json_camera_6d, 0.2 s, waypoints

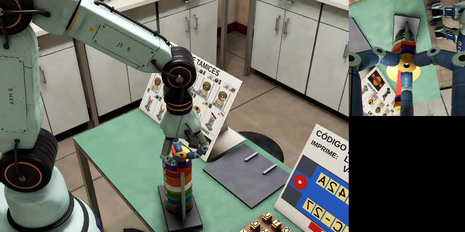R 18 103 969, 4 81 59, -98 -8 18, 21, tips 0 -20 132, 17 9 132, -15 8 132. Base. Camera 922, -4 -80 -59
{"arm": {"position": [0.018, 0.103, 0.969], "rotation": [-0.189, 0.583, -0.790, -0.981, -0.079, 0.176], "gripper": 0.021, "thumb": [0.000, -0.020, 0.132], "index": [0.017, 0.009, 0.132], "middle": [-0.015, 0.008, 0.132]}, "base": [0.000, 0.000, 0.000]}

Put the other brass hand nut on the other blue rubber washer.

{"arm": {"position": [0.018, 0.106, 0.972], "rotation": [-0.466, 0.540, -0.701, -0.884, -0.244, 0.400], "gripper": 0.006, "thumb": [0.000, -0.016, 0.130], "index": [0.010, 0.006, 0.128], "middle": [-0.010, 0.005, 0.129]}, "base": [0.000, 0.000, 0.000]}
